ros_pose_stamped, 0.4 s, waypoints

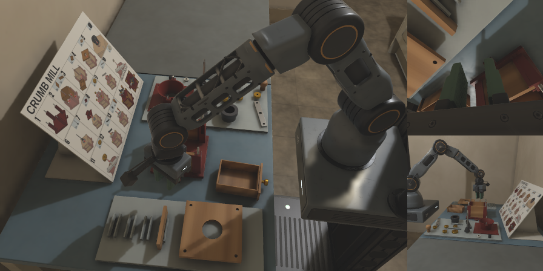R 527 193 107, 7 0 -100, 85 -52 6, 26. Base. Camera 399 614 782, 7 -64 -77, -99 -12 2
pose: {position: {x: 0.5266, y: 0.1933, z: 0.1069}, orientation: {x: 0.872, y: 0.488, z: 0.029, w: 0.017}}
gripper: {position: 0.0264}
base: {forward: 0.0000, left: 0.0000, turn_left: 0.000}

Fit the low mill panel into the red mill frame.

pose: {position: {x: 0.5287, y: 0.2396, z: 0.0954}, orientation: {x: 0.719, y: 0.695, z: 0.006, w: 0.004}}
